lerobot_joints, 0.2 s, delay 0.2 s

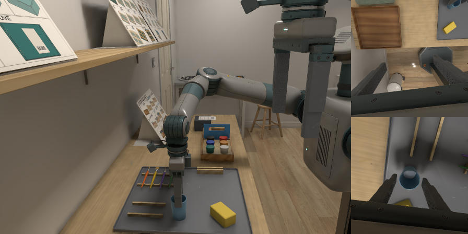R joints 107 5 -112 83 -70 73 75, 615 60 86, 0 0 -100, -4 -100 0, 68. L joints 165 55 -122 100 134 -115 43, 395 397 476, 0 0 -100, 0 -100 0, 128. Torso joints 606. Base. Camera 594 861 627, 3 -95 -30, -100 -2 -4
{"right_j1.pos": 107.1, "right_j2.pos": 4.5, "right_j3.pos": -111.6, "right_j4.pos": 83.4, "right_j5.pos": -70.2, "right_j6.pos": 72.7, "right_j7.pos": 74.9, "right_grip.pos": 54, "left_j1.pos": 164.6, "left_j2.pos": 55.4, "left_j3.pos": -122.4, "left_j4.pos": 99.8, "left_j5.pos": 134.0, "left_j6.pos": -115.2, "left_j7.pos": 42.6, "left_grip.pos": 100, "t1.pos": 605.7, "forward.pos": 0.0, "left.pos": 0.0, "turn_left.pos": 0.0}

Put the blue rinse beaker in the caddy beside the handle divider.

{"right_j1.pos": 105.8, "right_j2.pos": 4.2, "right_j3.pos": -112.4, "right_j4.pos": 83.5, "right_j5.pos": -71.3, "right_j6.pos": 71.6, "right_j7.pos": 75.4, "right_grip.pos": 39, "left_j1.pos": 164.6, "left_j2.pos": 55.5, "left_j3.pos": -122.4, "left_j4.pos": 99.8, "left_j5.pos": 134.0, "left_j6.pos": -115.3, "left_j7.pos": 42.6, "left_grip.pos": 100, "t1.pos": 605.8, "forward.pos": 0.0, "left.pos": 0.0, "turn_left.pos": 0.0}
